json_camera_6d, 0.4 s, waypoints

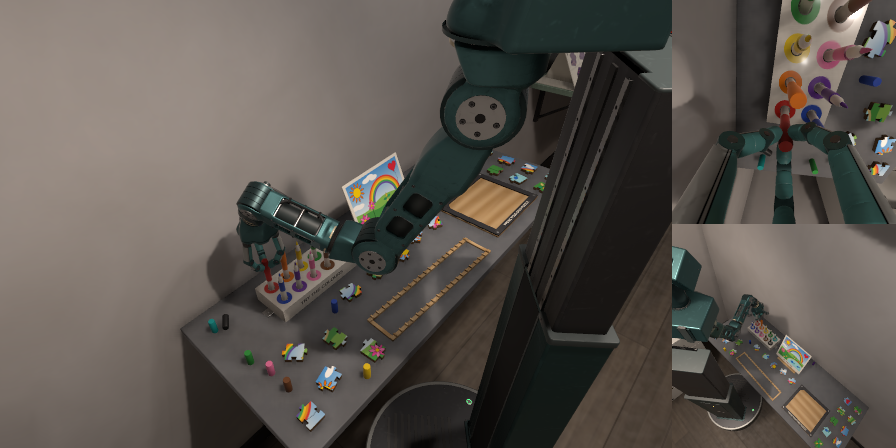R -178 96 1055, 6 78 62, 43 54 -73, 9, tips 0 -11 151, 12 7 151, -12 7 152. Base. Camera 873, -7 -77 -64
{"arm": {"position": [-0.178, 0.096, 1.055], "rotation": [0.900, -0.310, 0.305, 0.431, 0.536, -0.725], "gripper": 0.009, "thumb": [0.000, -0.011, 0.151], "index": [0.012, 0.007, 0.151], "middle": [-0.012, 0.007, 0.152]}, "base": [0.000, 0.000, 0.000]}

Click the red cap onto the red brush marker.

{"arm": {"position": [-0.178, 0.096, 1.052], "rotation": [0.900, -0.309, 0.306, 0.430, 0.528, -0.733], "gripper": 0.014, "thumb": [0.000, 0.009, 0.139], "index": [-0.016, -0.008, 0.131], "middle": [0.017, -0.008, 0.130]}, "base": [0.000, 0.000, 0.000]}
